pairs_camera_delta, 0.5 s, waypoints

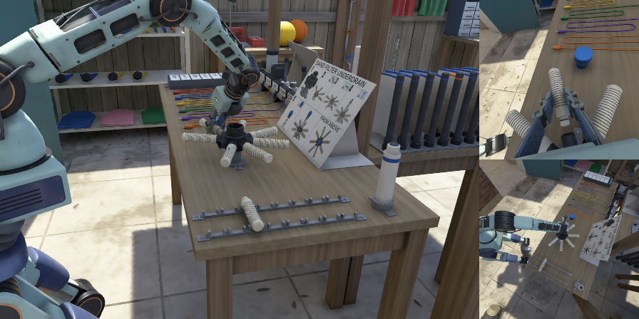R -87 -113 1309, -38 49 78, 81 -23 54, 26. Base. Camera 534, 2 -91 -42

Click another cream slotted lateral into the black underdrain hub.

position x=+2 y=+5 z=-1 rotation rx=+0.1 ry=+0.2 rz=-0.3 grip=-26 | base forward=+0 left=+0 turn_left=+0.0
